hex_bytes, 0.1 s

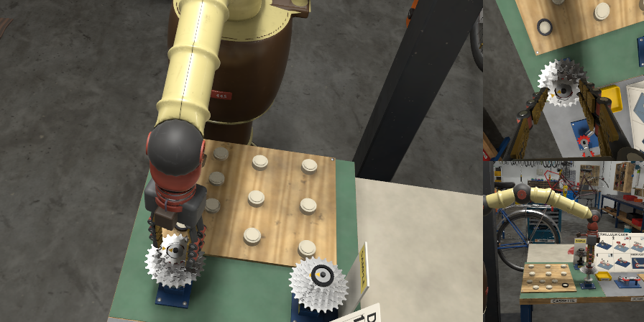R -37 863 495, 0 100 0, 94 0 -35, 58. Base. Camera 1023, 8 77 63, 100 -10 0

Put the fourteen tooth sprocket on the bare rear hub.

8048048118008008009E2800800800
